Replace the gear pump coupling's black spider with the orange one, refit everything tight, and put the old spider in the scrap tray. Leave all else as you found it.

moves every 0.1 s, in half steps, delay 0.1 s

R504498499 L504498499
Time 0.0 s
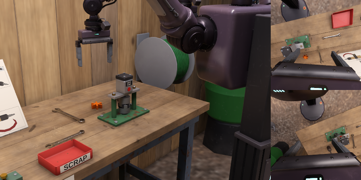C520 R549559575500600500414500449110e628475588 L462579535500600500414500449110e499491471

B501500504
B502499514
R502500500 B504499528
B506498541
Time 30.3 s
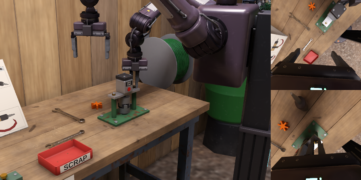C520 R499618582500600500598500520012e548511626 L459571530501600500599499486110e500493467

R504498499500386500500
R504498499500386502500e502472474
R504498501500386500500
R504498501500386500500e498490488
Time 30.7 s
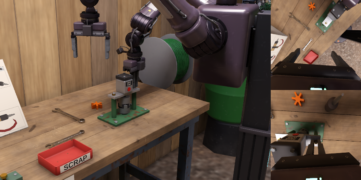C520 R499617582500600500547500588012e549505621 L459571530501600500599499486110e500493467

R504498501500388500500e498502500
R504498501500388500500e498502498
R504498501500386500500e498504500
R504498501500386500500e496502499
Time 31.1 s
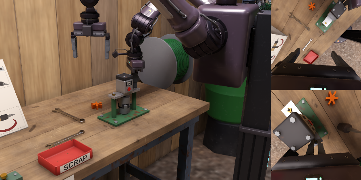C520 R499617582500600500463500593012e549503619 L459572530501600500599499486110e500493467

R504498501500386500500e496500497
R504498501500386500500e498504500
R504498501500386500500e498502498
R504498501500386500500e498500498
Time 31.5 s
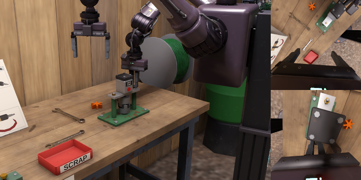C520 R499617582500600500405500531012e549503619 L459572530501600500599499486110e500493467

R504498501500386500500
R504498501500386500500
R504498501500394500500
R504498501500436500500
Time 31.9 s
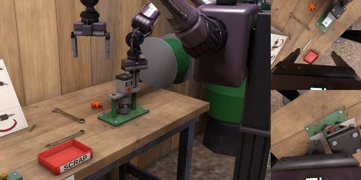C520 R499617582500600500416500446012e550500616 L459571530501600500599499486110e500493467

R504498501500478500500
hold
hold
R504498501500502500510
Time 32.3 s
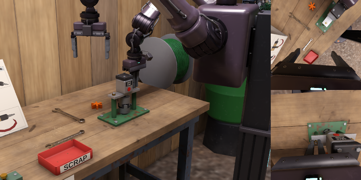C520 R499617582500600500435500424012e550498614 L459571530501600500599499486110e500493467

hold
hold
hold
R502498500
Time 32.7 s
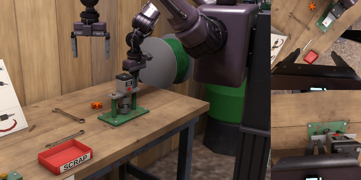C520 R499617582500600500435500424019e550498614 L459571530501600500599499486110e500493467

hold
hold
hold
R504500501500546500500
R504500501500592500500
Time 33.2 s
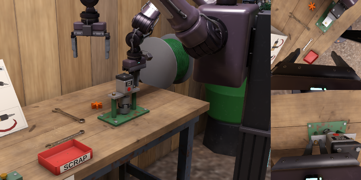C520 R499617582500600500434500424022e550498614 L459571530501600500599499486110e500493467

R502498500500608502500
R502498502500608502500
R504498503500608500500
R502498500500608500500e495526519
